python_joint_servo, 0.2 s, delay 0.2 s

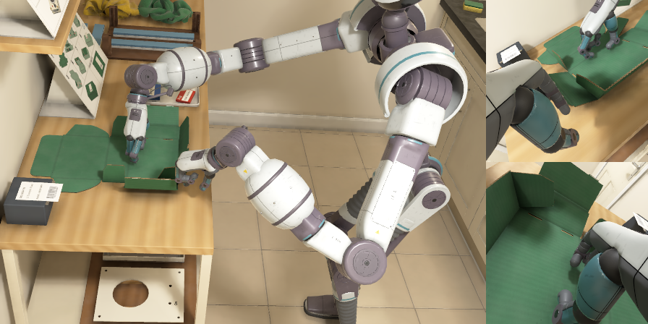R joints 79 22 -56 68 81 -69 -48, 826 -11 14, 0 0 -100, 18 98 0, 28, tips 25 26 134, 24 95 135, 9 55 91. L joints 40 39 -14 119 49 -82 21, 648 218 95, -5 -20 -98, -96 27 -1, 16, tips 21 -32 154, 23 -82 155, 9 -54 93. Torso joints 495. Base. Camera 722 1582 1246, -12 -78 -61, -99 7 11
right.servo_j([1.371, 0.382, -0.981, 1.189, 1.421, -1.206, -0.839])
right.gripper.move(0.028)
right.move_thumb(0.025, 0.026, 0.134)
right.move_index(0.024, 0.095, 0.135)
right.move_middle(0.009, 0.055, 0.091)
left.servo_j([0.706, 0.673, -0.237, 2.081, 0.848, -1.437, 0.364])
left.gripper.move(0.016)
left.move_thumb(0.021, -0.032, 0.154)
left.move_index(0.023, -0.082, 0.155)
left.move_middle(0.009, -0.054, 0.093)
torso.move(0.495)
base.move(0.000, 0.000, 0.000)

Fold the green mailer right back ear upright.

right.servo_j([1.375, 0.477, -0.923, 1.281, 1.394, -1.138, -0.642])
right.gripper.move(0.027)
right.move_thumb(0.024, 0.025, 0.134)
right.move_index(0.025, 0.091, 0.135)
right.move_middle(0.009, 0.055, 0.092)
left.servo_j([0.862, 0.687, -0.354, 2.067, 0.923, -1.507, 0.150])
left.gripper.move(0.004)
left.move_thumb(0.021, -0.041, 0.154)
left.move_index(0.024, -0.072, 0.155)
torso.move(0.496)
